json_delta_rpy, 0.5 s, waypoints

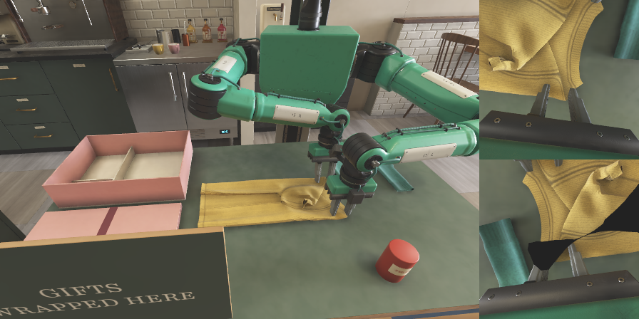R 409 107 23, 19 5 -98, 28 -96 1, 32. L 541 145 21, -1 0 -100, -27 96 0, 32. Base. Camera 1022 -37 541, -77 -18 -61, -22 98 -2

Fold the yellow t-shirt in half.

{"right": {"position": {"x": 0.3, "y": -0.1, "z": -3.4}}, "left": {"position": {"x": 0.4, "y": -0.2, "z": -3.5}}}
